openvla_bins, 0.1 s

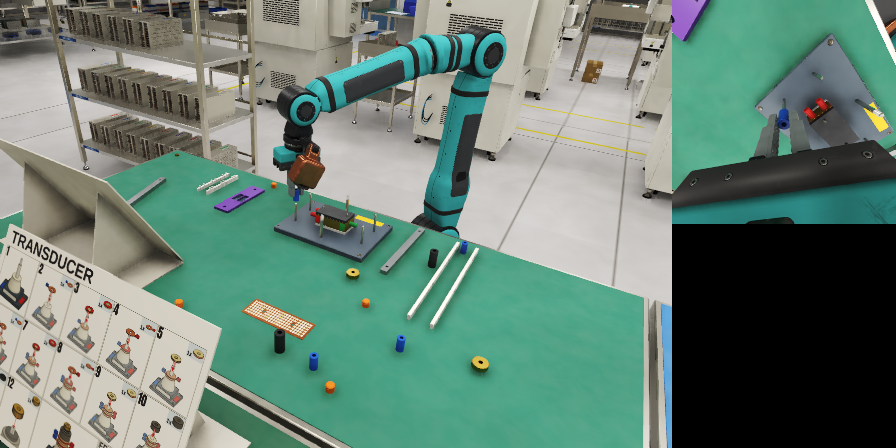R -104 -87 1238, -7 86 50, 86 -20 46, 15. Camera 1460, 6 -86 -50

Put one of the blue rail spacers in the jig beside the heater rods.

128 130 129 128 128 128 0
